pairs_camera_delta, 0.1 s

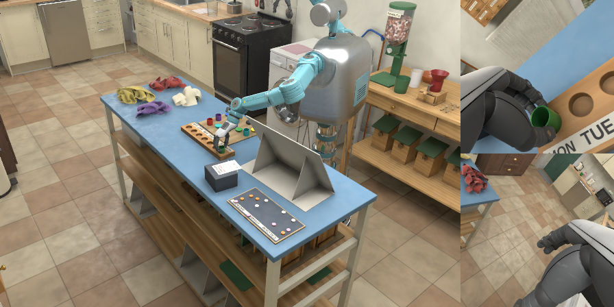R 323 -872 2445, 0 84 54, -79 -33 51, 96, tips 15 -12 123, 21 106 124, 4 106 125. L -40 -30 1952, 0 84 55, 73 -37 57, 26, tips 16 -27 124, 24 -68 125, 6 -68 125. Base. Camera 1090, 0 -84 -55

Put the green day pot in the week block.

R: position x=+0 y=+0 z=+0 | L: position x=+0 y=+4 z=+3 grip=-15 thumb thumb_x=+2 thumb_y=-20 thumb_z=-7 index index_x=-2 index_y=+11 index_z=-3 middle middle_x=+0 middle_y=+11 middle_z=-4 | base forward=+0 left=+0 turn_left=+0.0
